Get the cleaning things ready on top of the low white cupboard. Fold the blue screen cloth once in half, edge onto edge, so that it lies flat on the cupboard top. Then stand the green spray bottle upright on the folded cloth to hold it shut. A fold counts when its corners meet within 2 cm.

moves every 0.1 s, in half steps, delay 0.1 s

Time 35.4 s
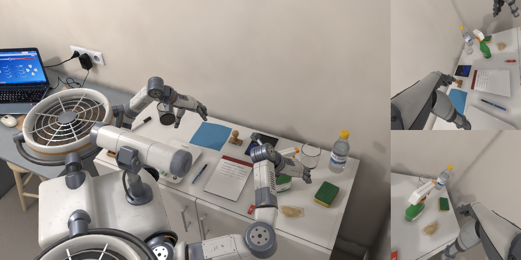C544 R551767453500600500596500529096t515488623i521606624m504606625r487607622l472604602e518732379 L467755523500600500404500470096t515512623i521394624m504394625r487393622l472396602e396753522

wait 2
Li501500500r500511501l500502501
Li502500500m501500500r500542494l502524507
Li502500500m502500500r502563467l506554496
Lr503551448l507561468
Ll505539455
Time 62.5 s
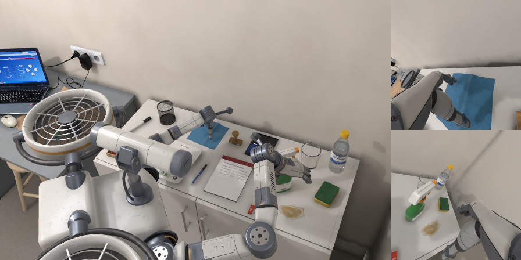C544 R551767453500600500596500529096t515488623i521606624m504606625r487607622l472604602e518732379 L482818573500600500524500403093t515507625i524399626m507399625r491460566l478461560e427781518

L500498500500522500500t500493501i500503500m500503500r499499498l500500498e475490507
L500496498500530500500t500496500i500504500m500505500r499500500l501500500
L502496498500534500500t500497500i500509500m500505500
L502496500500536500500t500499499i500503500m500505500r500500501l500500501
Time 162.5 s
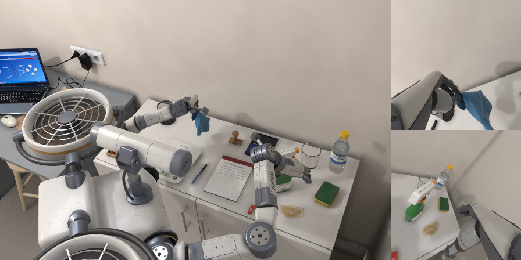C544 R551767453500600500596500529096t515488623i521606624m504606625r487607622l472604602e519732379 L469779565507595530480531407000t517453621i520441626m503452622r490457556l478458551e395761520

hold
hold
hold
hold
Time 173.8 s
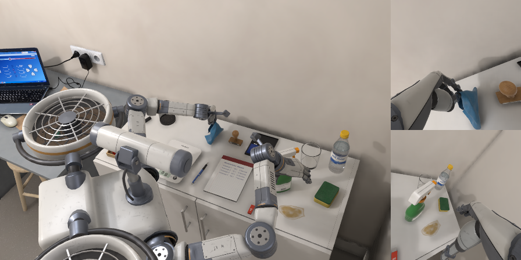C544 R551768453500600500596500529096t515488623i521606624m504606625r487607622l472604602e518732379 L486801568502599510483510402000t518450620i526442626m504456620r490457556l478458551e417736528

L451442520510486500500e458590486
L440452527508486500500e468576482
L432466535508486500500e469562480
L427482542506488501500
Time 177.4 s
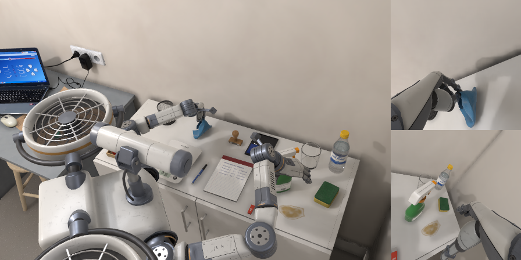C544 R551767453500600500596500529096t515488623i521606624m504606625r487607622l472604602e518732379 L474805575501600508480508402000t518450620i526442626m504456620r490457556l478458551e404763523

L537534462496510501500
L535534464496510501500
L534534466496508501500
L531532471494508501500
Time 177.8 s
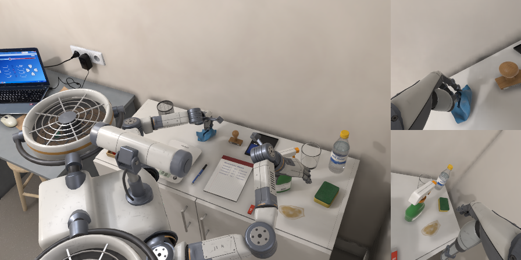C544 R551767453500600500596500529096t515488623i521606624m504606625r487607622l472604602e518732379 L483813566501600505473505404000t518449620i527442626m504456620r490457556l478458551e408762525

L526528478494506501500
L521522483496506501500
L512512491
hold
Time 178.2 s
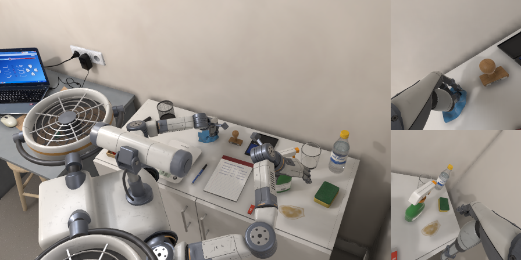C544 R551767453500600500596500529096t515488623i521606624m504606625r487607622l472604602e518732379 L488818561500600502468502405000t518449620i527442626m504456620r490457556l478458551e412766524

hold
L500500500
hold
hold
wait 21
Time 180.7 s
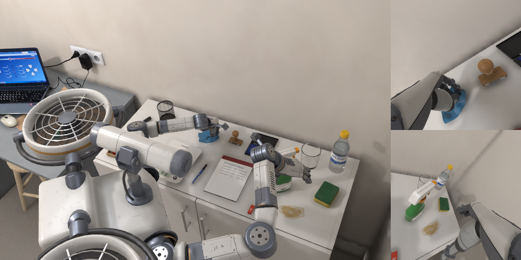C544 R551767453500600500596500529096t515488623i521606624m504606625r487607622l472604602e518732379 L488818561501600502468502405000t517449620i527442626m504455620r490457556l478458551e413766524

hold
hold
L509500506500488500500
L519500512500476500500
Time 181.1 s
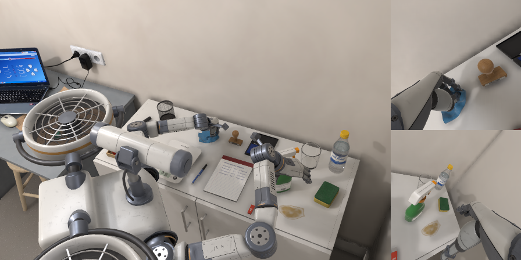C544 R551767453500600500596500529096t515488623i521606624m504606625r487607622l472604602e518732379 L489818561500600502469502405000t517449620i527442626m504455620r490457556l478458551e413766524

L526500517500472500500
L527500521500472500500
L528502525500474500500
L526502525500476500500
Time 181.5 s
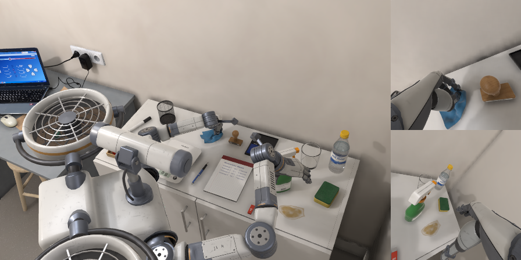C544 R551767453500600500596500529096t515488623i521606624m504606625r487607622l472604602e518732379 L495818566500600501491501400000t517448619i527442626m504455620r490457556l478458551e427775522

L520502526502478500500
L514504528502480500500
L507504525500486500500t502481489
L502504520500490500500
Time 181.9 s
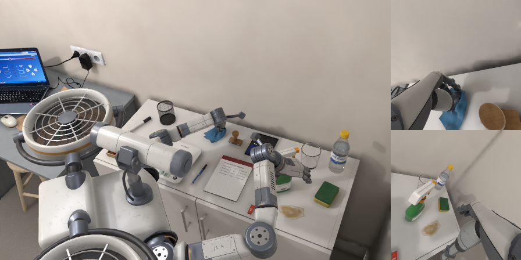C544 R551767453500600500596500529096t515488623i521606624m504606625r487607622l472604602e518732379 L499819571500600502505502400000t517448619i527442626m504455620r490457556l478458551e435776520

L499502513
hold
hold
hold
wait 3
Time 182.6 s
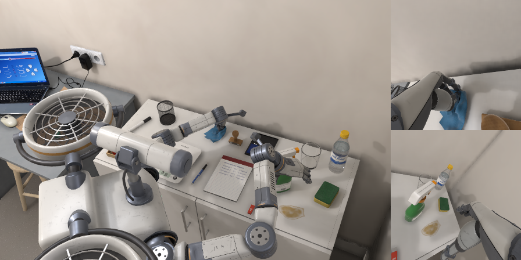C544 R551767453500600500596500529096t515488623i521606624m504606625r487607622l472604602e518732379 L499819573499600502508502400000t517448619i527442626m504455620r490457556l478458551e438776520

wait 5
Lt501489495i494516494m501502500r500501501l501501501
Lt499505501i496507497m502494503r500502504l501503503
Lt498516505i497501499m502488505r500501506l501502507
Lt497518505i497501499m502486505r500501505
Lt496521506m502484506l500500504
Lt495517503m502488503r500500502
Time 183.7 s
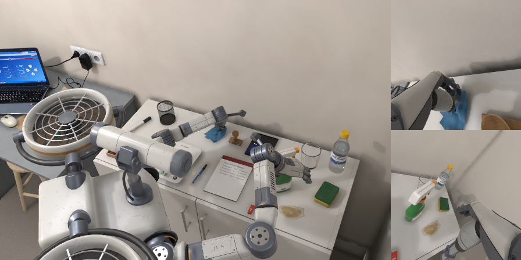C544 R551767453500600500596500529096t515488623i521606624m504606625r487607622l472604602e518732379 L499819573499600502508502400000t519456622i524441626m506448623r490459562l479461557e437776520

Lt499504501m500498501r500500502l500500502
Lt500501500i500496500m499499499r500500502
Lm499500499r500500502
L500498502t500502499i501494500m500497499
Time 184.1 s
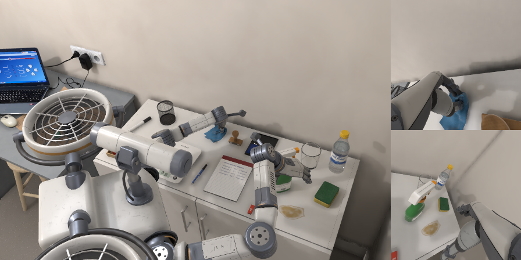C544 R551767453500600500596500529096t515488623i521606624m504606625r487607622l472604602e518732379 L499819573500600502508502400015t515469625i523440625m506439626r490459565l478461560e437776520

L500494502m500496500r500501501
L500488500t500504500i500495500m500495500
L500480500t500504500i500496500m500496500
L500472500t500504500i500496500m500497500
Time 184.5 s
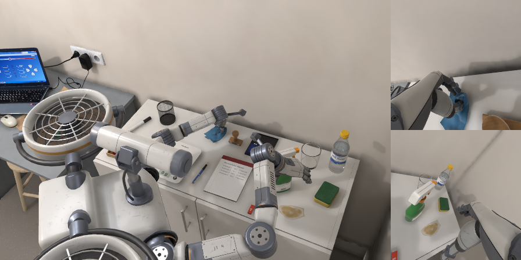C544 R551767453500600500596500529096t515488623i521606624m504606625r487607622l472604602e518732379 L499818573499600502508502400021t515471624i524435625m506434625r490460566l478461560e438776520

L496474501500506500500i500498500
L492480502500516500500t500502500i500498500m500498500e474484512
L488482502498526500500i500499500
L482478504498532500500
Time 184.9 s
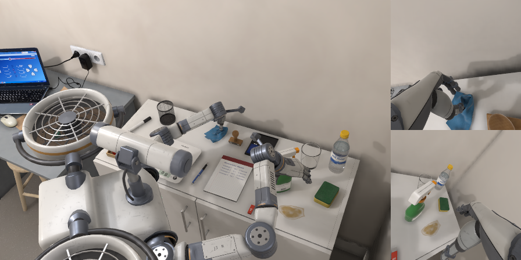C544 R551767453500600500596500529096t515488623i521606624m504606625r487607622l472604602e518732379 L498813573500600502502502400028t515475624i524431626m506431625r490460566l478461560e435773522

L480482502498536500500
L480490502498536500500
L478496505498536500500
L478500505498536500500
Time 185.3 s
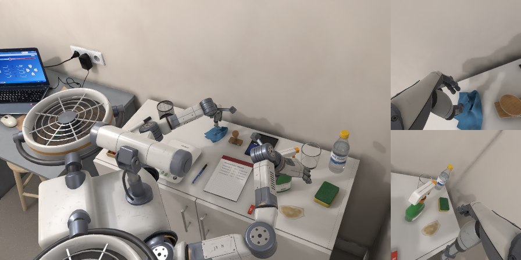C544 R551768453500600500596500529096t515488623i521606624m504606625r487607622l472604602e519732379 L494810574500600501477501403030t515475624i524431626m506430625r490460566l478461560e424768525

L478502505500538500500
L478502505500538500500
L478502505500536500500
L480502504498536500500
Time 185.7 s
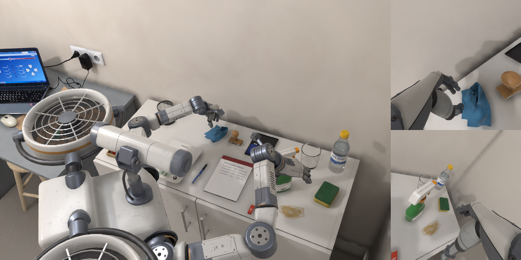C544 R551768453500600500596500529096t515488623i521606624m504606625r487607622l472604602e519732379 L489810575500600501451500413030t515475624i524431626m506430625r490460566l478461560e414761526

L480502502498536500500
L480504502500536500500
L482504504500530500500
L486504503500520500500
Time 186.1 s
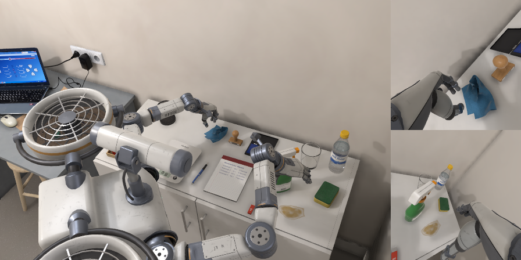C544 R551767453500600500596500529096t515488623i521606624m504606625r487607622l472604602e519732379 L484810576500600500429500429030t515475624i524431626m506430625r490460566l478461560e408757526

L492502502500510500500
hold
hold
hold
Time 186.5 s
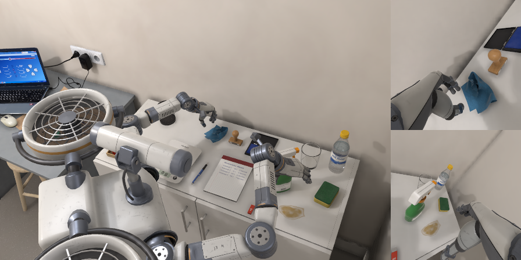C544 R551767453500600500596500529096t515488623i521606624m504606625r487607622l472604602e519732379 L482810577501600500423501436030t515475624i524431626m506430625r490460566l478461560e407759525

L502512500500494500500
L502526500500486500500
L502538502500488500500
L502542502500492500500
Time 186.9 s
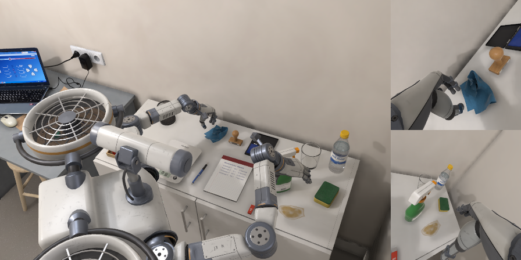C544 R551767453500600500596500529096t515488623i521606624m504606625r487607622l472604602e518732379 L483814576500600500427500432030t515475624i524431626m506430625r490460566l478461560e407759525

L500538502
L498530500500498500500
L500520500e502504500
L500514500t501499500i500501500
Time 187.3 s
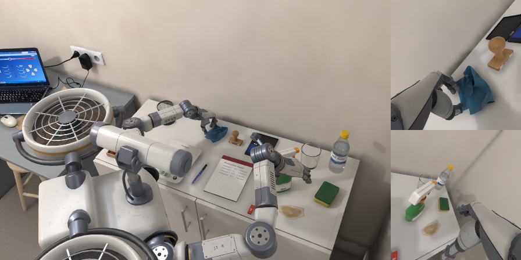C544 R551768453500600500596500529096t515488623i521606624m504606625r487607622l472604602e518732379 L483822576500600500429500430030t514475624i524431625m506430625r490460566l478461560e409762525

L500508502t501494499i500503499m500503499r500500499l501500499
L500508502t501486497i499506498m500506498r500500497l501500497
L501506504t503476493i498511497m500511496
L501506504t504469488i498515496m499514495r500500497
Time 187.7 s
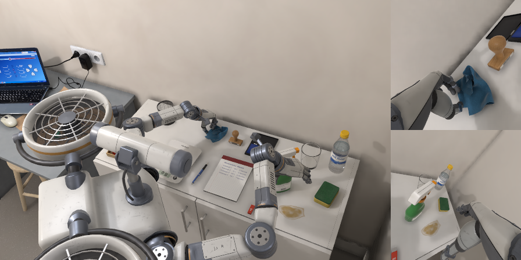C544 R551767453500600500596500529096t515488623i521606624m504606625r487607622l472604602e518732379 L483822577500600500429500430018t515468623i523435624m506435624r490460564l479461558e409762525

L502504502t503476489i499513496m499512495r500500497l501500497
L502502502t502485493i499510497m499508497
L503502504t502487494i499511497m500505499r500500497
Lt502487494i498512497r500499497l500500498
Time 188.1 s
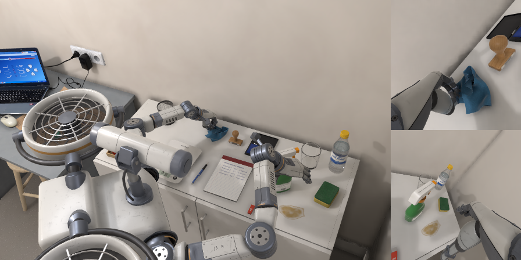C544 R551767453500600500596500529096t515488623i521606624m504606625r487607622l472604602e518732379 L484823577501600500429501430000t517451618i523441623m505446620r490460561l479461555e410763525

L500502502t502485493i498513496m500505499l500500498
L500504502i498514495m500506498r500499497l500500498
L503504504t502484492m500506498r500499498l500499498
L503504504t502483492i497514495m500506498
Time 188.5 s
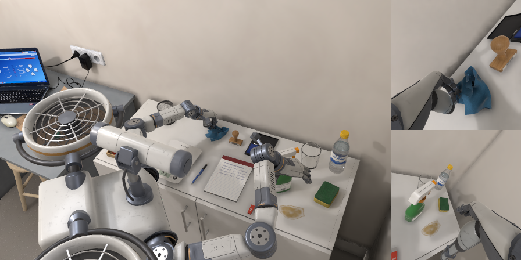C544 R551767453500600500596500529096t515488623i521606624m504606625r487607622l472604602e518732379 L484822578501600500429501430000t517451619i524442624m506448621r490460558l479461553e411763525

L503504504t502482491i497515494m500507497r500499499
Lt502481490i497516494r500499499l500499499
Lt503481490m499508497
L500504500i496517494r499499499l500499499
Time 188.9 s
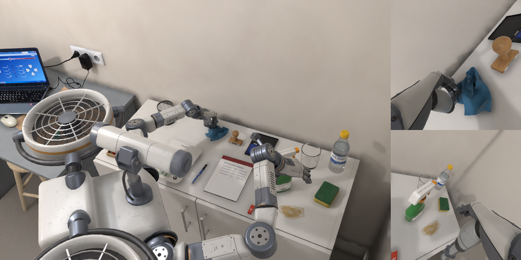C544 R551767453500600500596500529096t515488623i521606624m504606625r487607622l472604602e518732379 L485822579501600500429501430000t517451619i525443625m506450621r490458556l478459551e412764525

Lt502480489r499498499
Li496517493
Lt503479489i496517493m501505497r500499500
L500498500
L500490498i495517493m500506497
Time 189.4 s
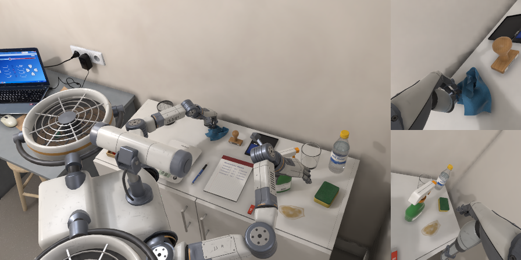C544 R551767453500600500596500529096t515488623i521606624m504606625r487607622l472604602e518732379 L485822579501600500429501430000t516450619i525444625m505453621r490457556l478458551e412764525

L500482500t503479488i496519492
L500476500
L500478500
L500482500m500506496
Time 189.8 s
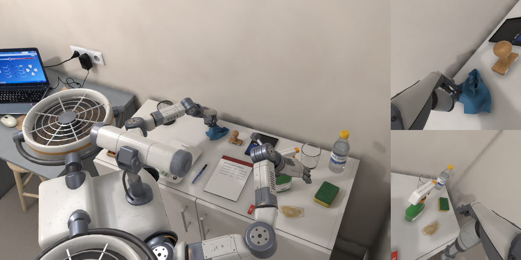C544 R551767453500600500596500529096t515488623i521606624m504606625r487607622l472604602e518732379 L485819579500600500429500430000t516449620i526443626m505454620r490457556l478458551e411762525

L500488500m500506497
hold
L500500500t503492495i496509496m501502500
hold
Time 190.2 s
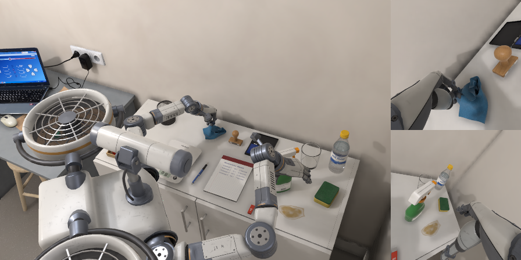C544 R551767453500600500596500529096t515488623i521606624m504606625r487607622l472604602e518732379 L485816579500600500429500430000t515438614i524453622m504458618r490457556l478458551e411760526

Lm501501499
Lt503492496m500502499
Li497510495
hold
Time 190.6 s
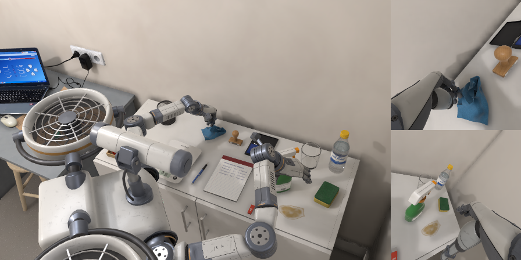C544 R551767453500600500596500529096t515488623i521606624m504606625r487607622l472604602e518732379 L485816579500600500429500430000t516438614i523452623m505459618r490457556l478458551e411760526

Lt504492495
hold
L500496498500494500500t504496498i498507497m501500500r500501501l500500501
L501492494500486500500t502508504i499501500m501495503r500500503l501502503
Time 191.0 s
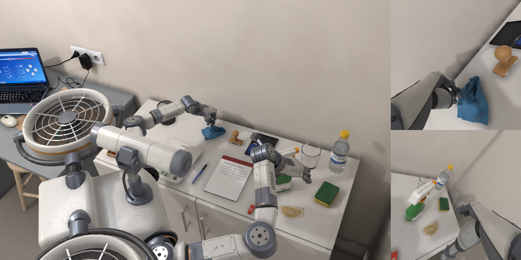C544 R551767453500600500596500529096t515488623i521606624m504606625r487607622l472604602e518732379 L485816579500600500429500430000t514437614i523453622m504458619r490457556l478458551e411760526

L499486488500478500500t501524509i500491503m501486506r500502505l501502504
L498482482500472500500t499526509i501491502r500502508l501502507
L497486478500470500500t499528509i501489502m501484506
L497492476500468500500t499525509i501492502m501486507r500501505
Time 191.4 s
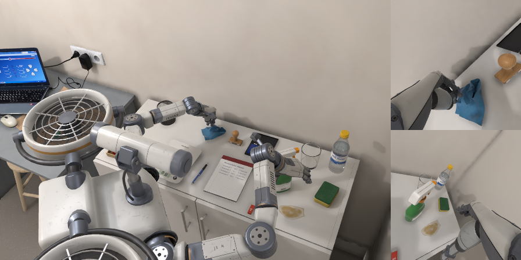C544 R551767453500600500596500529096t515488623i521606624m504606625r487607622l472604602e518732379 L485813575500600500445500417000t516440615i524450623m505458618r490459564l479461558e409758526

L495498475500466500500t499528510i500489503m501484507r500500502l500500502
L495502475500466500500t499526510i501491503m501483508
L495504475500466500500t499529510i500488503m501480508
L494504473500466500500t498527509i502490504m501484508
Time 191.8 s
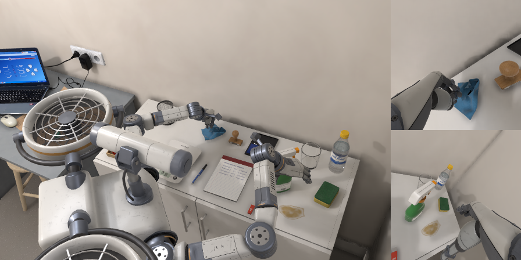C544 R551767453500600500596500529096t515488623i521606624m504606625r487607622l472604602e518732379 L484813570500600500464500407000t516440615i523450623m505457618r490459566l478461559e409759526

L494502473500466500500t498531508i503486504m500479507
L494502473500466500500t497528508i502488504m500483507
L495504475500468500500t497531508i503486504m500479507
L495504475500468500500t496527508i503486505m500479509e516520497
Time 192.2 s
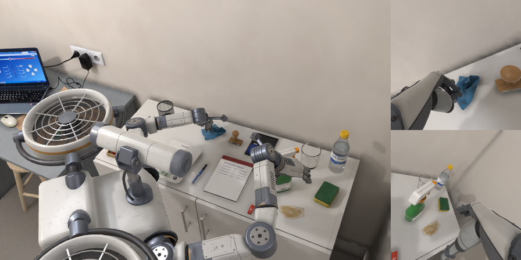C544 R551767453500600500596500529096t515488623i521606624m504606625r487607622l472604602e518732379 L482813564500600501489501401000t516443613i524450623m505457616r490459566l478461560e412763525

L495506477500470500500t496530508i504485505m500477509e518520496
L495510478500474500500t497516503i500494501m500487504e517522494
L497518486500484500500t500506501i499496500m501496501
L499522496500492500500
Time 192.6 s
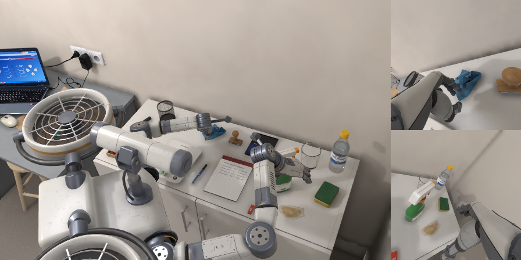C544 R551767453500600500596500529096t515488623i521606624m504606625r487607622l472604602e518732379 L482815560500600501510501400023t513472621i527435628m505434625r490459566l478461560e416767524

L500520500498498500500t501500501i499500499
L501512504t501499501
L499510506t501499501i499501498m500501500
L498510509t501499501
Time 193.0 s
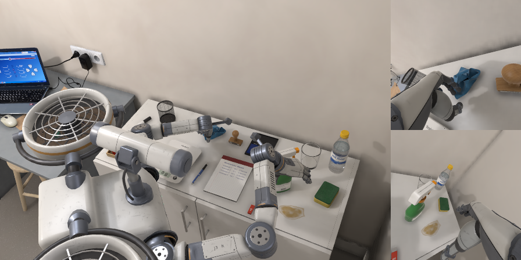C544 R551768453500600500596500529096t515488623i521606624m504606625r487607622l472604602e519732379 L481819560500600500512500401024t514472623i525434627m506433625r490459566l478461560e417770523

L498508511
L500508510t501500501i499500499
L500508508t501500501
L499508506i499500500
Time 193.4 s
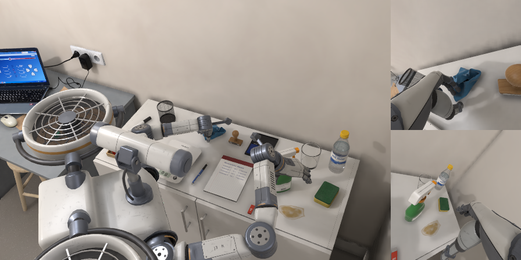C544 R551767453500600500596500529096t515488623i521606624m504606625r487607622l472604602e519732379 L481821562500600500512500401023t514472624i524434625m506434625r490459566l478461560e417770523

L499508506
L499508504
L498506502
L498506500
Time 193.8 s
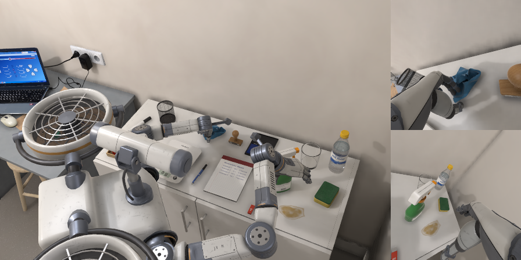C544 R551767453500600500596500529096t515488623i521606624m504606625r487607622l472604602e519732379 L481822563500600500511500401023t515472624i523435625m506434625r490459566l478461560e417771523

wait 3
L498506502t501493498i500503499m500502499r500500499l500500499
L499506504t502482495i499508498m500507498r500500497l501500498
L499506504t502479493i499509497m500509497l501500497
L498504502t502477491i498511497m500511496r500500497
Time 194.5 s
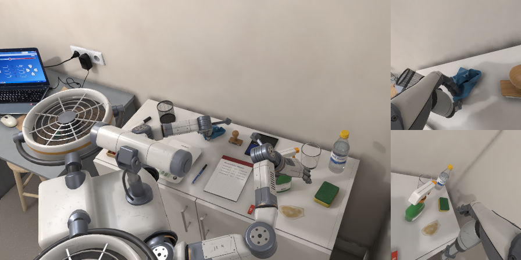C544 R551768453500600500596500529096t515488623i521606624m504606625r487607622l472604602e519732379 L481822564500600500512500401007t516462621i523440624m506439623r490459564l479461558e417771523

L498502502t502480490i498512496m500511495r500500497l501500497
L499502504
L499502504t502481491i499513496m499509497r500500497l501499498
L499502504t502480490i499513495m499510496l500500498
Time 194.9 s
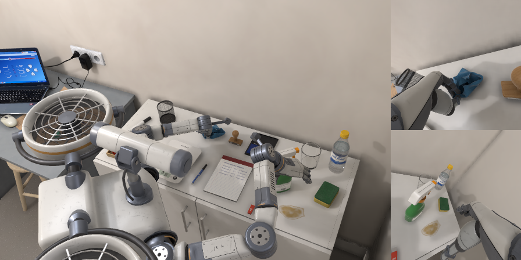C544 R551767453500600500596500529096t515488623i521606624m504606625r487607622l472604602e519732379 L481822564500600500512500401000t516455620i522442624m507444622r490460561l479461555e417771523

L499502504i498514495r500499497l500500498
Lt503478489i498514494m499511495l500500498
Lm499511495r500499498
L500496500i498515494r499499498l500499499
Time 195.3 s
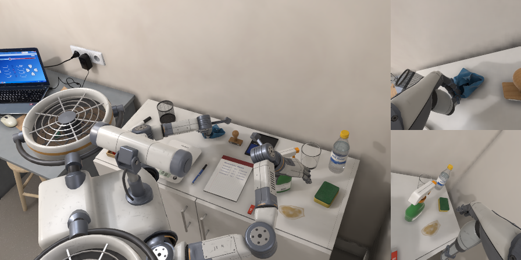C544 R551767453500600500596500529096t515488623i521606624m504606625r487607622l472604602e519732379 L481822565500600500512500401000t517455620i523443624m505446622r490459558l479461552e417771523

L500488500t502478489
L500478500t502479489r500499499l500499499
L500472500t502480490i496515494r500499499l500499499
L500472500t502482491i497515495m500507497
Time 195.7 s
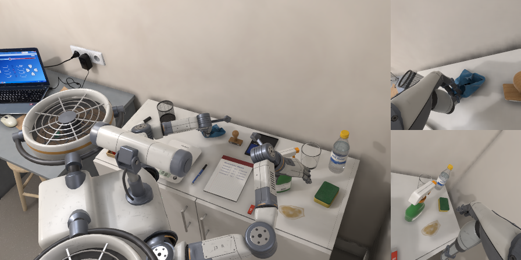C544 R551767453500600500596500529096t515488623i521606624m504606625r487607622l472604602e518732379 L481819565500600500511500401000t517454620i524442624m505448622r490458556l478459551e417770523

L500478500t502483492i497514495l500499500
L500486500t501484493m501506498
Lt501485494i497512496
Lt501487495i498512496m501505498
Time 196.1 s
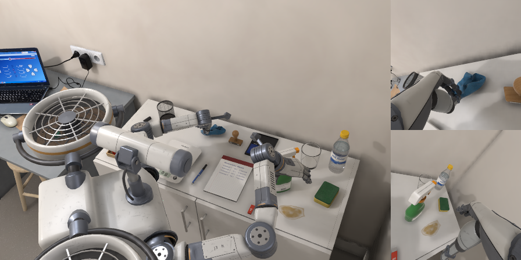C544 R551767453500600500596500529096t515488623i521606624m504606625r487607622l472604602e518732379 L481815565500600500512500401000t517454621i524443625m505448623r490457556l478458551e417768524

Lt500489495i498511496m500504498
Lt499492497i498510497m500504499
L502492502t499496499i498508498m500502500
L506476509502502500500t499497499i498507498m500501500
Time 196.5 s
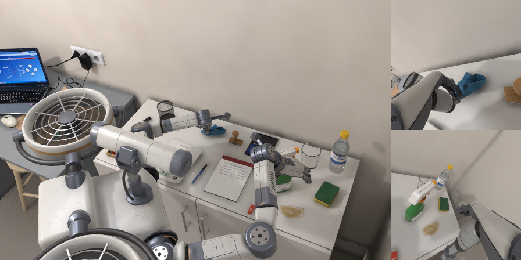C544 R551767453500600500596500529096t515488623i521606624m504606625r487607622l472604602e518732379 L481815565500600500511500401000t517454622i524443626m506448623r490457556l478458551e417768524

L511456512504506501500t498498500i499506498
L518440508504508501500t498500500i499505498m500499500
L527432504504510501500t498501501r500500501l501501501
L534430505504510499500t498502501i499504499m500499501r500501503l501501502
